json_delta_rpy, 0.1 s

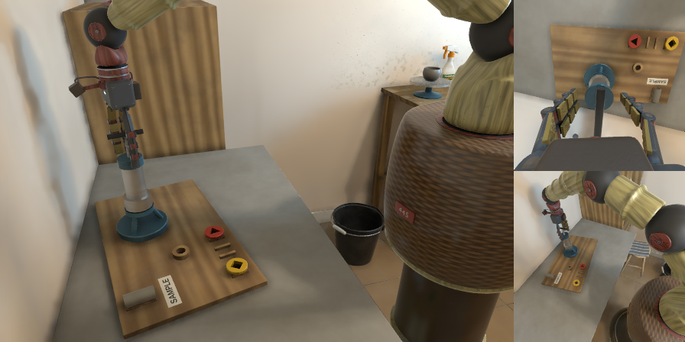R 761 -319 1076, 0 0 -100, -20 98 0, 87. Base. Camera 751 545 1441, -30 -84 -46, -94 35 -2

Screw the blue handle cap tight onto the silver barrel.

{"arm": {"rotation": {"roll": 0.0, "pitch": 0.0, "yaw": 11.0}}}
